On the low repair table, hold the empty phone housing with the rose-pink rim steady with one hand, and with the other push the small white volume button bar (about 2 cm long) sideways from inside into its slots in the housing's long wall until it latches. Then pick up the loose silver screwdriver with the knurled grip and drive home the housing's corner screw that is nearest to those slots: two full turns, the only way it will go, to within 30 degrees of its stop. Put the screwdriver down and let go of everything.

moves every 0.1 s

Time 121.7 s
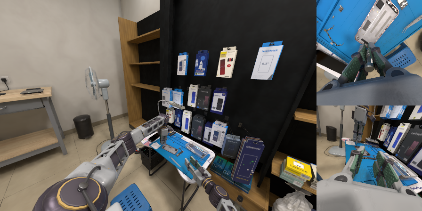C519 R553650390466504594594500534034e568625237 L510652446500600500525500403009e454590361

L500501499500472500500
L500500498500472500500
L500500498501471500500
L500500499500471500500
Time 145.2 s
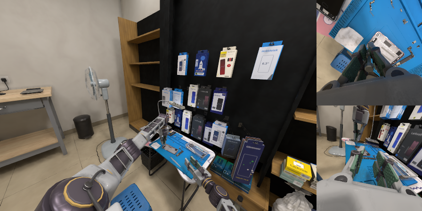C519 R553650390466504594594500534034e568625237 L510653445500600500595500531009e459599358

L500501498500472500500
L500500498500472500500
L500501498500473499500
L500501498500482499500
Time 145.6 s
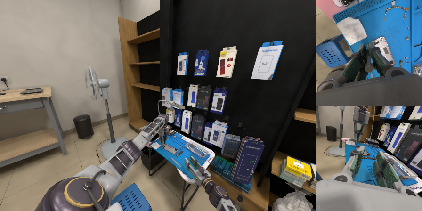C519 R553650390466504594594500534034e568625237 L510653445500600500576500566009e460600357

L500501498500492500500
hold
hold
L500497498
L500492498
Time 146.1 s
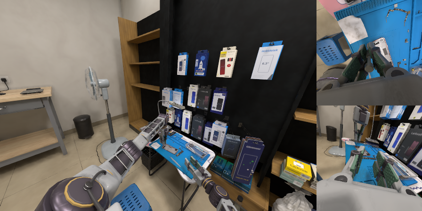C519 R553650390466504594594500534034e568625237 L510653445500600500573500568009e460600357

L499483498
L498476498
L497476498
L497479498
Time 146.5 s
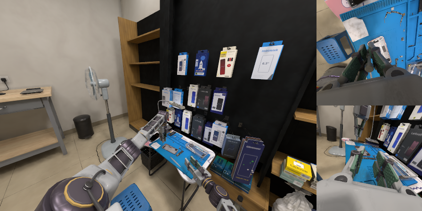C519 R553650389466504594594500534034e568625237 L510645445500600500573500568009e459599358

L498483498
L499488499
L499494499
hold
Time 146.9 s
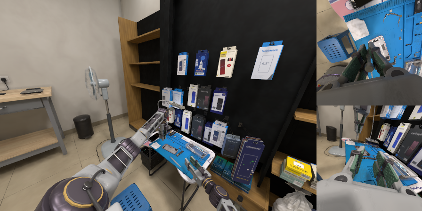C519 R553650389466504594594500534034e568625237 L509640445500600500573500568009e458597358

hold
hold
L511497487500504500500
L524496475500507500500
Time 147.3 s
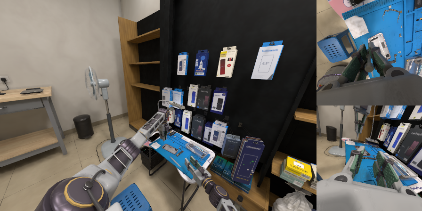C519 R553650389466504594594500534034e568625237 L512640441500600500576500565009e458598358

L534495465500510500500
L538495461499512500500
L540496459499512500500e508510494
L541496458499512500500
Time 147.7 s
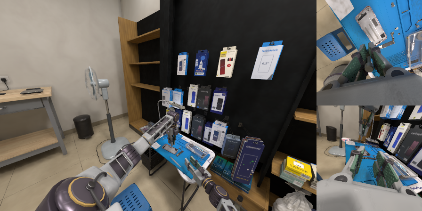C519 R553650389466504594594500534034e568625237 L528639425500600500586500551009e459605355

L541495458499513500500
L540495457500513500500
L537496456500510500500
L531498457499507499500
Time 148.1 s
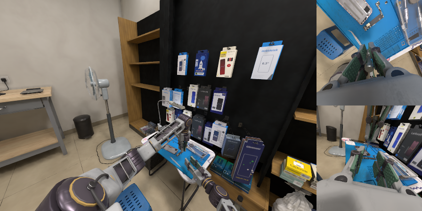C519 R553650390466504594594500534034e568625237 L545638406500600501593500536009e465609351

L523499463499504499500e504502498
L516500469e496495504
L510500476e494492506
L506500483499500500500e496493505
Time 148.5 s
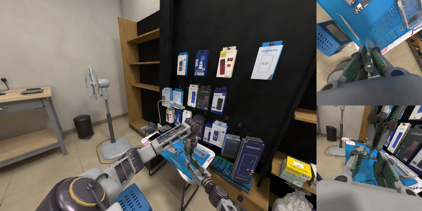C519 R553650390466504594594500534034e568625237 L551638394500600501594500534009e463609352

L503498492e499495503
L501498497e501498501
L500498499
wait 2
R500498499500500500494 L500500499
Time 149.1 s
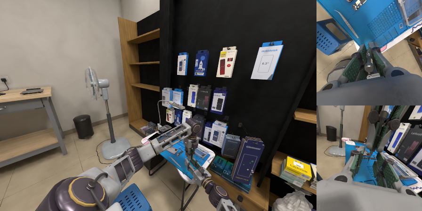C519 R553650390466504594594500534034e568625237 L552638392500600500594500534009e463608352

R500498499500500500466 L500502499
hold
hold
hold
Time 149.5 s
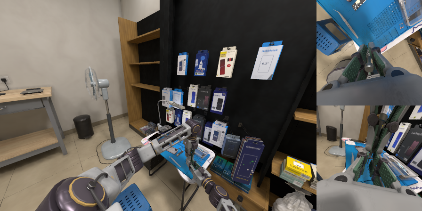C519 R553650390466504594594500534013e568625237 L552639392500600500594500534009e463608352

hold
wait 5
L500498499500500500517
hold
hold
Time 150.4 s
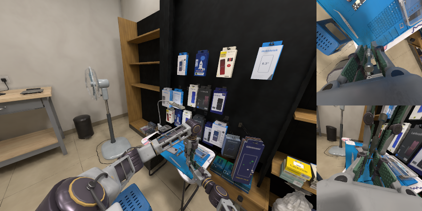C519 R553650390466504594594500534013e568625237 L552639392500600500594500534026e463608352

hold
hold
hold
L499498501496500498500e499496503
L497498504487500495500e499491506
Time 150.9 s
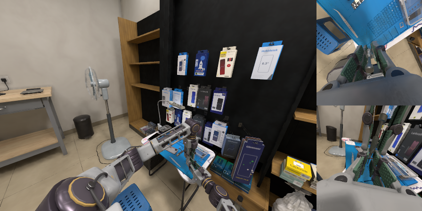C519 R553650390466504594594500534013e568625237 L551639393502600494594500534026e462607353

L496498506481500492500e503491506
L496498507479500491500e505491505
L497500506479500492500e508489505
L497500506479500492500
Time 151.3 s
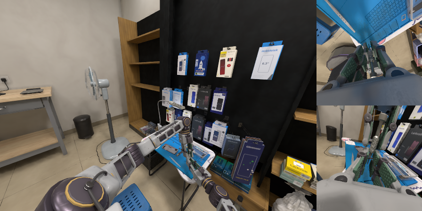C519 R553650390466504594594500534013e568625237 L550640396513592463594500534026e464603355

L497502505479500492500
L497503504480500492500
L498502503484500494500
L499500500493500497500
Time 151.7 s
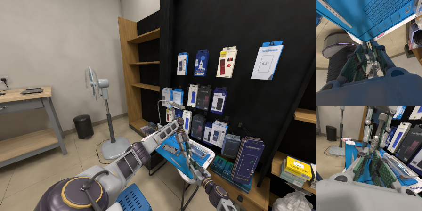C519 R553651390466504594594500534013e568625237 L549642398522577439594500534026e471601355

L500498499499500499474
hold
hold
hold
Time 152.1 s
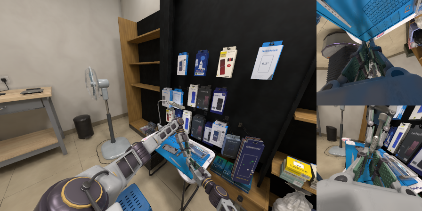C519 R553651390466504594594500534013e568625237 L549642398522576439594500534013e472601355

hold
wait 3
R500498499500500500521
hold
hold
